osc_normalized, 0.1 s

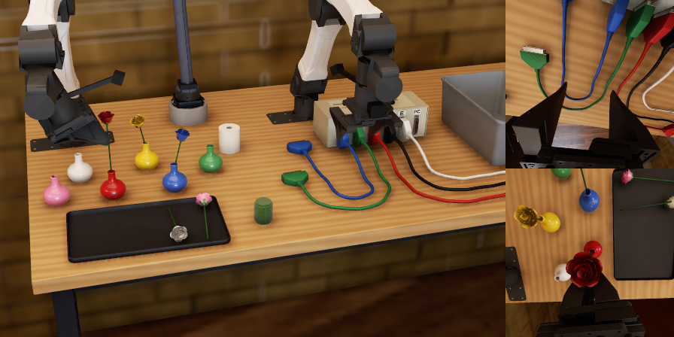R 352 -238 935, -3 39 -92, 100 10 1, 2. L 398 296 907, -6 0 -100, -2 100 0, 75. Camera 1828 -329 1647, -85 23 -47, 26 96 0

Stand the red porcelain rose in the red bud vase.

[0.001, -0.002, -0.054, -0.012, 0.003, -0.008, 1.00, 0.000, 0.000, 0.000, 0.000, 0.000, 0.000, -1.00]
